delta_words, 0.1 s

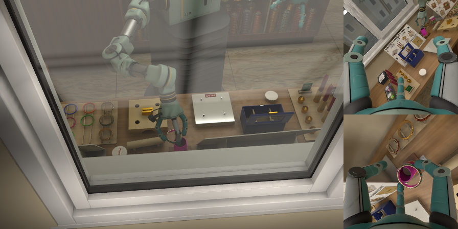R -13 1142 800, 15 86 -48, -26 50 82, 68, tips 0 -42 146, 37 21 147, -37 20 147. L 474 945 1294, -47 7 -88, -87 15 48, 142, tips 0 82 147, 71 -41 147, -71 -41 147. Base. Camera 1294, -2 78 62, 100 2 0

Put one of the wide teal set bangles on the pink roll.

R right 23 down 8 near 8 tipaway 0 close 15t500500500i491499498m509500498 L right 0 tipaway 0 B500500500
